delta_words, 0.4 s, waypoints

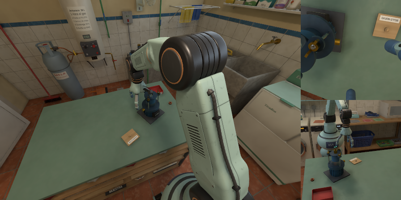R -70 503 495, 1 100 0, -92 1 -39, 125, tips 0 -82 147, 56 32 147, -56 32 147. Base. Camera 1573, 0 71 70, 100 0 0

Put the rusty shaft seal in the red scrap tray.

R right 41 up 44 away 33 tipaway 0 close 23t500500500i483490500m516491500 B500500500
